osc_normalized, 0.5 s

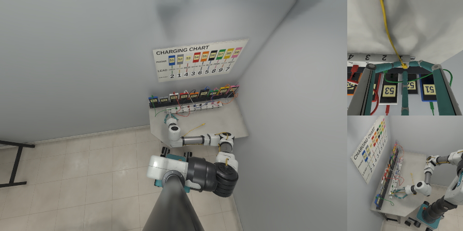R 430 126 53, 69 29 -67, -3 93 37, 27, tips 0 -20 200, 17 10 200, -17 10 200. Base. Camera 36 6 1078, 35 7 -93, 20 -98 0

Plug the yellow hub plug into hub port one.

[0.002, -0.033, -0.032, 0.060, -0.083, 0.194, 0.84, 0.000, 0.038, -0.004, -0.046, -0.027, -0.007, 0.044, -0.024, -0.007, 0.000, 0.000, 0.000]
